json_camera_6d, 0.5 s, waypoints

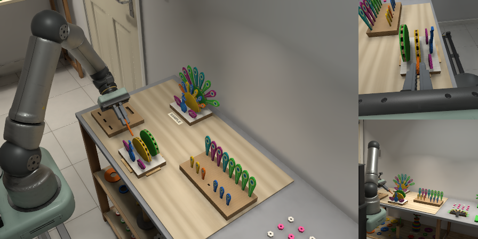R -200 8 1309, 48 86 -17, -82 37 -43, 5. Camera 971, 0 -76 -65
{"arm": {"position": [-0.200, 0.008, 1.309], "rotation": [0.306, -0.348, -0.886, -0.822, 0.374, -0.430], "gripper": 0.005}}

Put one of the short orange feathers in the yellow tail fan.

{"arm": {"position": [-0.198, 0.011, 1.308], "rotation": [0.307, -0.347, -0.886, -0.822, 0.374, -0.430], "gripper": 0.006}}
